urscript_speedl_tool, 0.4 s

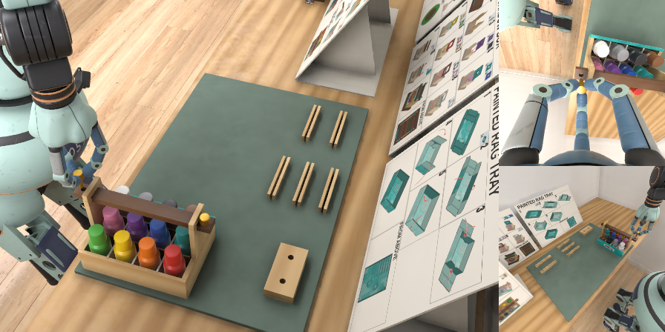R -259 642 610, 1 100 -1, 79 -1 -61, 12, tips 0 -14 146, 12 6 146, -13 7 146. Base. Camera 821, 1 72 70, 100 -2 0

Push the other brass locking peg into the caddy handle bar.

speedl(in_tool([0.006, -0.003, 0.012, -0.01, 0.00, 0.00]), a=5)
rq_move(255)
set_thumb([0.000, 0.000, 0.000])
set_index([0.000, 0.000, 0.000])
set_middle([0.000, 0.000, 0.000])
set_base([0.000, 0.000, 0.000])
